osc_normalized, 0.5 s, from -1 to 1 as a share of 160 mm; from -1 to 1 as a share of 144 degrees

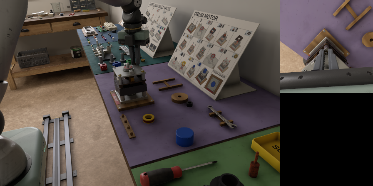R 524 270 135, 0 0 -100, 76 -65 0, 9. Camera 300 -566 442, 24 86 -46, 95 -30 -7

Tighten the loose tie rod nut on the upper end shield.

[0.000, 0.000, 0.000, 0.000, 0.000, 0.002, 0.57]
